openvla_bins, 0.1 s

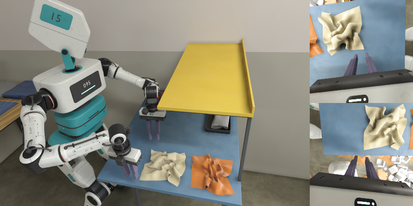R -101 314 970, 14 77 62, 92 14 -37, 30. L -4 184 1169, 5 91 41, -97 -6 24, 29. Base. Camera 841, -9 -85 -52

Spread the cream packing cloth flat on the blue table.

128 128 128 128 128 128 60 126 131 124 128 131 130 59 128 128 131
